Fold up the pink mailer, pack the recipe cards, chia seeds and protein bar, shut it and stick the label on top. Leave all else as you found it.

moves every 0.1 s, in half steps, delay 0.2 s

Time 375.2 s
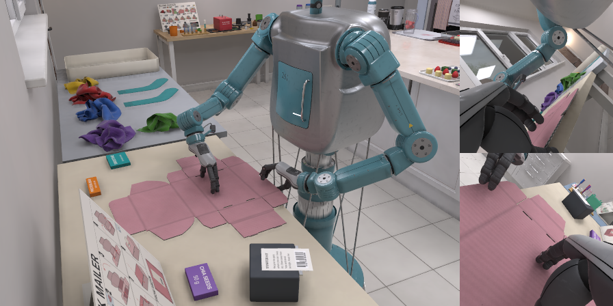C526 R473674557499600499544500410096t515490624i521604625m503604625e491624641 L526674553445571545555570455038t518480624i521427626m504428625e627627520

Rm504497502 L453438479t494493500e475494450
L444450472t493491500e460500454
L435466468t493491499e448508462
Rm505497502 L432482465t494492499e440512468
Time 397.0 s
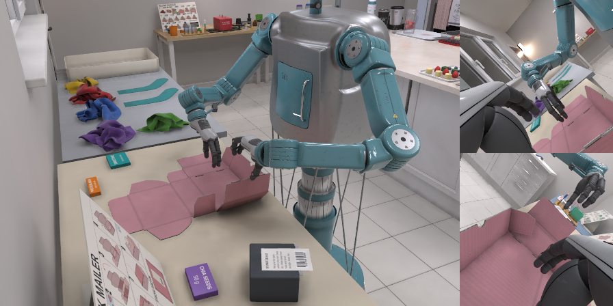C526 R477653564504599488540487409075t515502625i521592625m504593625e490623651 L503632511475587543542550424080t515501625i521406626m504406625e593609478

R543478577462504484500 L458508589467504484500
R544488579462504484500t500496500e583508599 L457512591465502485500
R544492579462504484500 L457514589464502483500
R544494579462502484500 L459522586466502482500
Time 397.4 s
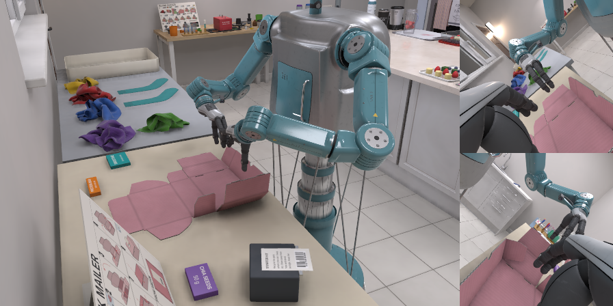C526 R486644578514592463535460415077t515501624i521593626m504593625e500625672 L496633527489597522543525413096t515510624i521399626m504396625e578607478

R545500576462502484500 L464546577471502484500
R539516568465502485500 L470574561477500488500
R524554540476502491500 L485596535487500495500
R505592511489502494500 L495608513
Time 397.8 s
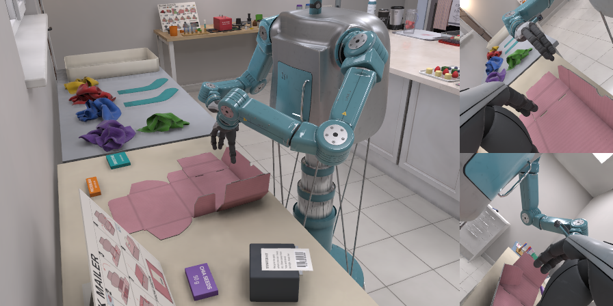C526 R495643593522577440528436428078t515500624i521593626m504593625e519625689 L488641543501600499543499410096t515510624i521400626m504396625e558608486

R485608491 L500614500
R476600485 L501608497
R482560488 L500590500
R494522496 L502568499
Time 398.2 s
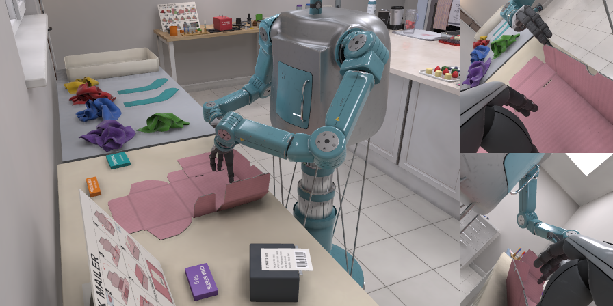C526 R495661595525570433524429434078t515500624i521593626m504593625e528629686 L487662545503600496543495410096t515510624i521400626m504396625e557614493

L506552495
L512540492
L514538492
R497502499500500500500 Li500496499m500500502
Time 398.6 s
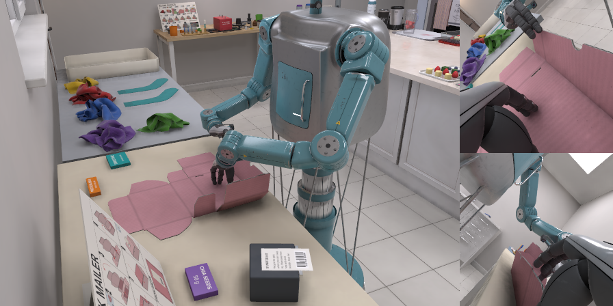C526 R494666594525571434525429434078t515500624i521593626m504593625e526631681 L487674546500600498543498410096t515510624i521400626m504397624e559619496

Lm500501503
Li501497499
Lt501499500i501497499m500502504
hold
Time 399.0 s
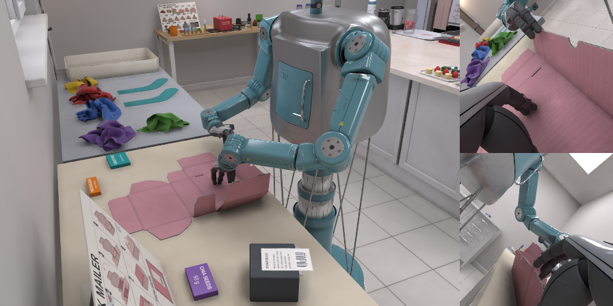C526 R494666594525571434525429434078t515500624i521593626m504593625e526631681 L487674545498600500543501410096t515510624i521397625m504395623e561619496

hold
R496500500
Li500499500m500503504
R496502500 Li500501500
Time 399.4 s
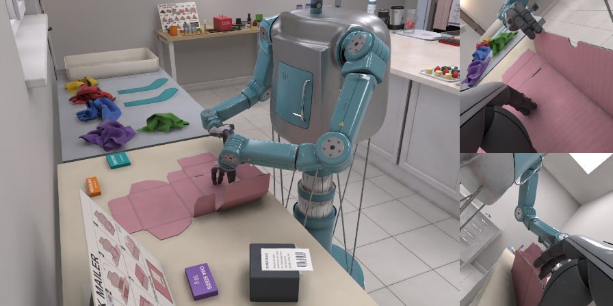C526 R494666594524571434525429434078t515500624i521593626m504593625e526631681 L487674545497600500543502410096t515510623i521396625m504395624e561619496

R496502500
hold
Lm500503503
R482492495
R459478487 Lt501498500
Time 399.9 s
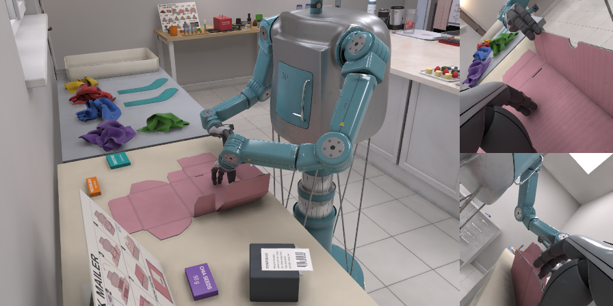C526 R494666594525571434525429434078t515500624i521593626m504593625e526631681 L487674545497600501543502410096t515510623i521397625m504395625e562619496

R447470475
R450468461
R466470447 Lt500498500
R479474439t498501500 Lt501496501m500503503
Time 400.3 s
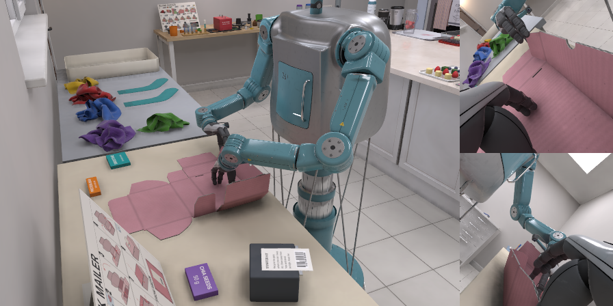C526 R489663593525571434525429434078t516500624i521593626m504593625e521631679 L487674545497600501543502410096t515510623i521397625m504396625e562619495

R499484435
R515492434t498502500
R531502442t498503500 Lt500497500m500504502
R541510453
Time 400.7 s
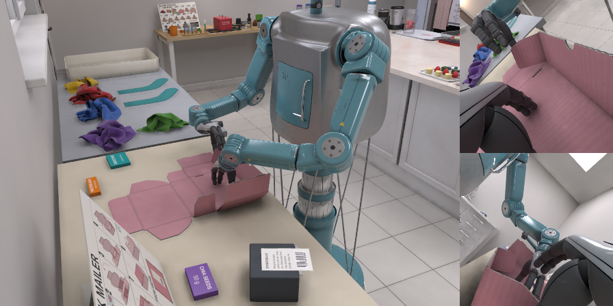C526 R483657580525571434525429434080t516499624i521593626m504593625e515633671 L487674545497600501543502410096t516508623i521397625m504395625e562619495

R544516467
R544520480
R532516488
Rt501503501i500501500m500499500 Lm500505503
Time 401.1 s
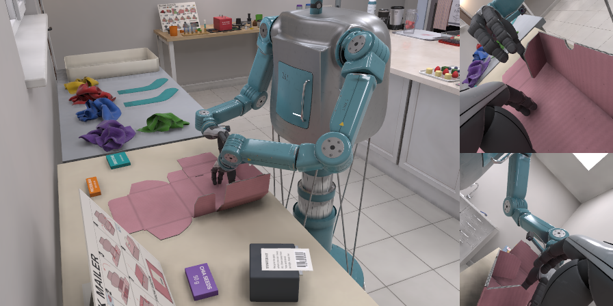C526 R491658570524571434525429434078t514500624i521593626m504593625e519635667 L487674545497600501543502410096t516507623i521397625m504395625e561619496

R479494507499506498500t502507500i500495500m500494500
R443476523499512498500t502512500i500489500m500488500
R425472544500518500500m500489500
R426482564500522500500t501504500i500497500m500495500
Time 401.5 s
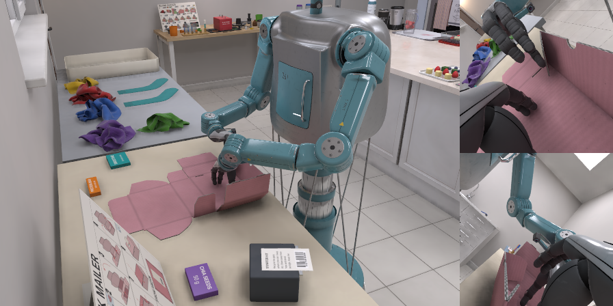C526 R494660569524571433524429433074t514503625i521592626m504592625e522636667 L487674545497600501543502410096t516507623i521397625m504395625e561619496

R426498566500524500500t500502500i500496500m500497500
R418508552500524500500t500504500
R407516528500524500500t500501500i500499500 Lm500505504
R399520510500522500500t500503500i500498500m500498500
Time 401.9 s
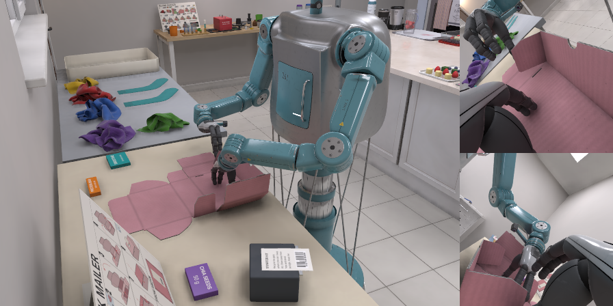C526 R479656580514571430514429431055t515512624i521583626m504582625e520633673 L487674545497600500543502410096t516507623i521397625m504396625e561619496

R399522499500522500500t500499500i500499500m499500500e456498469
R398522497500522500500 Lm500505503
R398522497500522500500m500501500
R398522497502522499500
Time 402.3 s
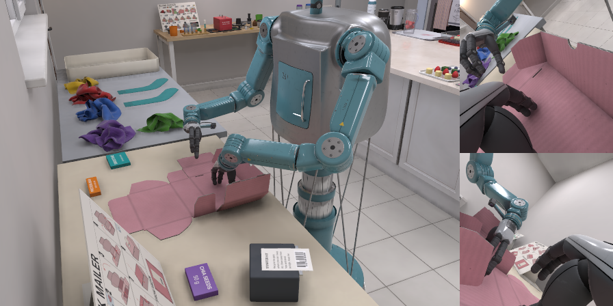C526 R459659584503570429502429430050t515515624i521580626m504580625e514633670 L487674545497600501543502410095t516506623i521397625m504396626e562620496

R424518497502518499500
R462510499
Lm499505502
hold
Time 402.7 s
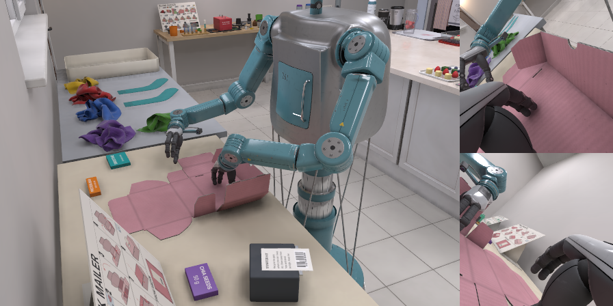C526 R440663584493570429492429430052t515513624i521580626m504580625e504631661 L487674545497600501543502410095t516506623i521397625m504396626e562620495

hold
hold
Lm500505502
hold
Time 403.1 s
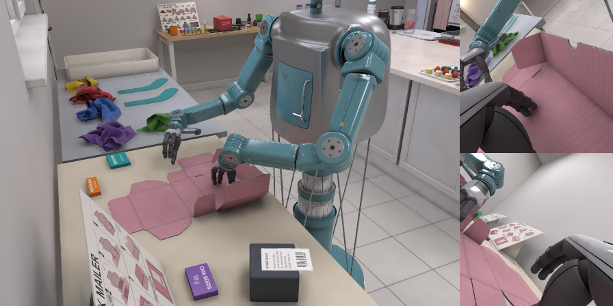C526 R439664584492571430491429430052t515513624i521580626m504580625e504631661 L487674545497600501543502410095t515506623i521397625m504396625e561620496

R499504498
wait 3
Lm501505503
hold
hold
R498514496
R501524493
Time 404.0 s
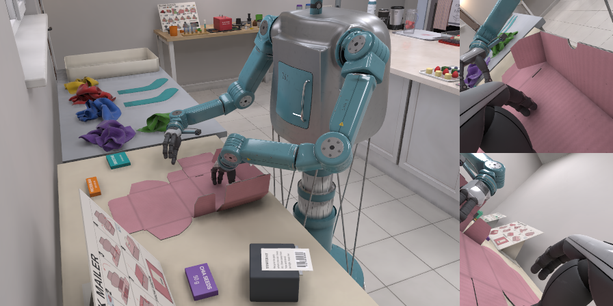C526 R439664584492571430491429430052t515513624i521580626m504580625e504631661 L487674545497600500543501410095t516507623i521397625m504396625e561620496

R501530493 Lm500505504
R501528493
R501520488 L508534499
R504510485 L506534504
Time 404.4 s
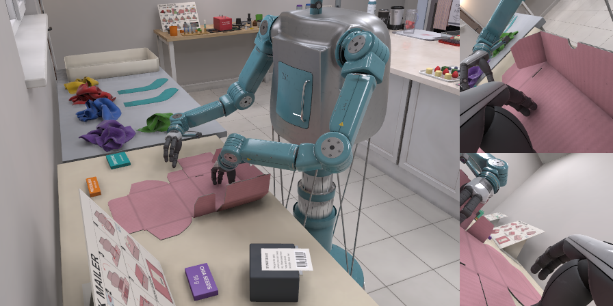C526 R440667583492571430492429430052t515513624i521580626m504580625e504632659 L487674545497600500543501410095t516506623i521397625m504396625e561620496

R506506484 Lm500504503
R506504484 Lt499502501
R503504488500500500500 Lt499504500m500500502
R502500490 Lm500498502
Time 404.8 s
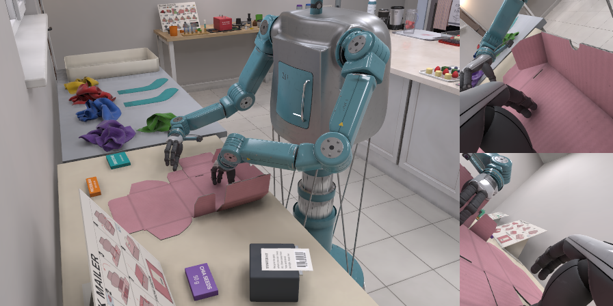C526 R441669580492571430492429430051t515514624i521580626m504580625e505632657 L487674546497600501543502410092t516506623i521397625m504400626e561620496

R502486490 Lt500502500m500497502
R503468488t503501501 Lt500502500m500496502
R505456482t505504501 Lm500496502
R510456478t505506500 Lm500495502
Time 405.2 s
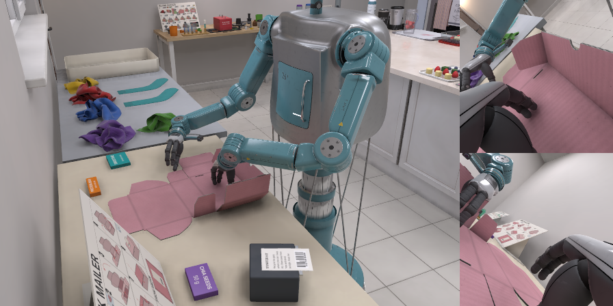C526 R441668579491571430492430429056t512510624i521580626m504580625e505632658 L487674546497600501543502410096t515509624i521397625m504400626e561620496

R513460470t506509500 L512534492
R513466470t507511500e501498506 L513534490m500494501
R499478498t509512500 L513534490m500494501
R483494531t509512500
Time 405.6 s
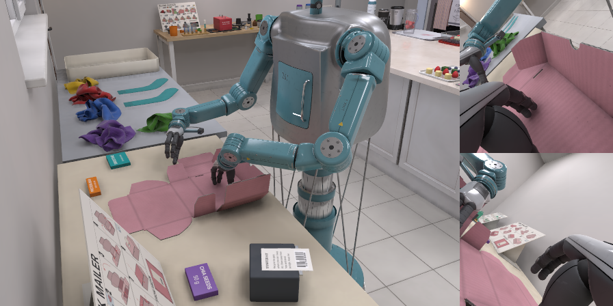C526 R442659576491571431492430429059t511506624i521580626m504580625e506632660 L487674546497600501543502410096t515510624i521397625m504399626e561620496

R475520546 Lm500497502
R478546540t498498500
R487566519t496495500
R495568502 Lm499499502
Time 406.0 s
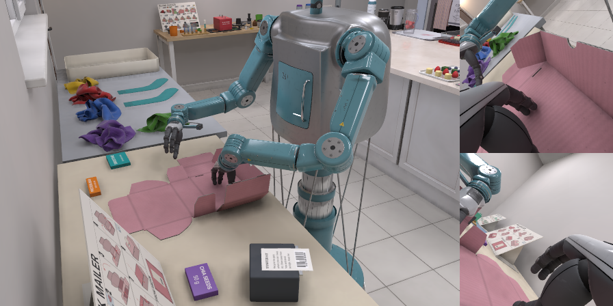C526 R441657580491571430492429430047t519519624i521580626m504580625e505631663 L487674545497600500543502410096t515509624i521397625m504394625e562619496

R499546498t498497500
hold
Lm499500503
R497504499 Lt501501499
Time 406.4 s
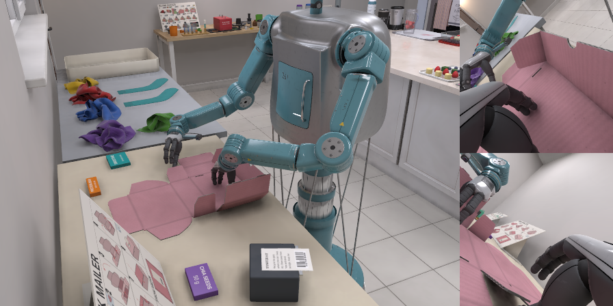C526 R440669583492570429492429430051t516514624i521580626m504580625e504631658 L487674545497600501543502410096t515510624i521397625m504394625e562619496

R497504499
Lm500500502
R502502490 Lm500501502
R509502472
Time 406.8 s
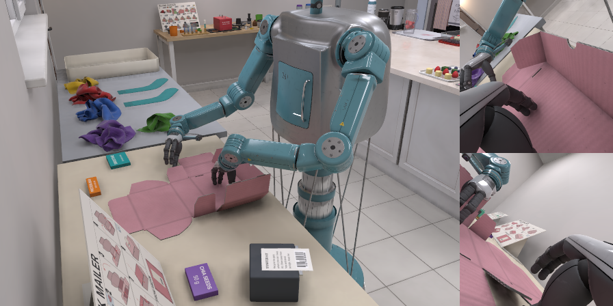C526 R440669583491571430492429430052t516514624i521580626m504580625e504631658 L487674545497600501543502410096t515510623i521397625m504395625e562619495

R516492458 Lt500499500
R518476457 Lt500498500
R516460458500498500500 Lt500497500
R517452455 Lt501494501m499502502
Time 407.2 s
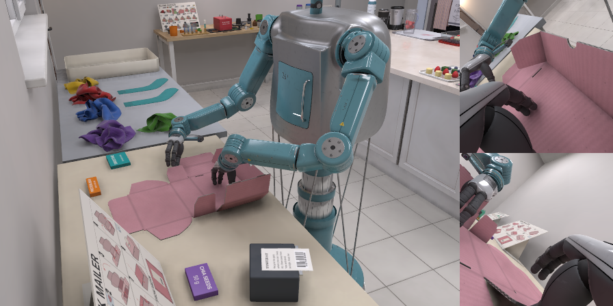C526 R442668577492571430492429430052t515513624i521580626m504580625e505632657 L487674545497600501543502410096t515510623i521397625m504395625e562619495

R521458449
R528472439 Lm499503503
R530492434t500502500e506506480
R529512432e508506468 Lm500503503
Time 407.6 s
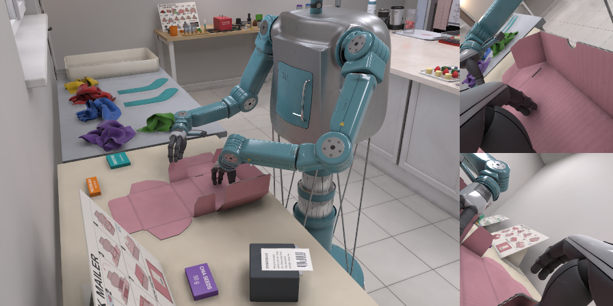C526 R447659567492571430492429430054t515512624i521580626m504580625e507633656 L487674545497600501543502410096t516508623i521397625m504395625e562619495

R526530440t501503500e509508461
R520544452e508504464 Lm500503503
R512540468 Lm500504503
Lt500498501
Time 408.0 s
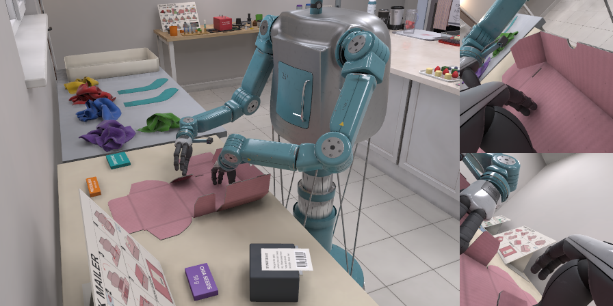C526 R453662554492571430493429430052t515513624i521580626m504580625e509634650 L487674545497600500543502410096t516507623i521397625m504395625e561619495

R491490515
R475456546
R465444568504498500500
R462454572511494500500t500499500
